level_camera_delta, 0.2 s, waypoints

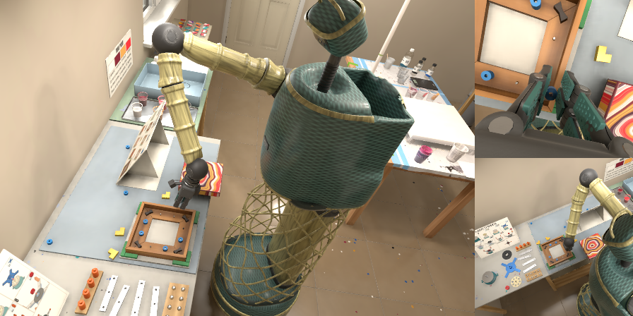R -59 1148 898, -23 97 2, 8 -1 100, 18. Base. Camera 2067, 11 68 72, 99 -16 0

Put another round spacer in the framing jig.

R512532433499501500482 B500500500
